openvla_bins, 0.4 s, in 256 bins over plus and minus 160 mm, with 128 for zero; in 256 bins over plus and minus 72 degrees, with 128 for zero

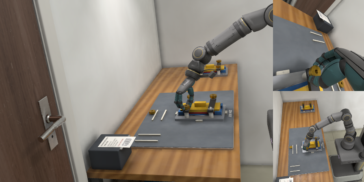R 205 61 1341, 15 94 31, -91 25 -34, 21, tips 12 22 104, 20 56 105, 5 56 105. Base. Camera 1338, -14 -94 -31

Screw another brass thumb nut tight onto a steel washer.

129 129 128 135 175 144 21 128 128 128 128 128 128 128 128 128 128 128 128
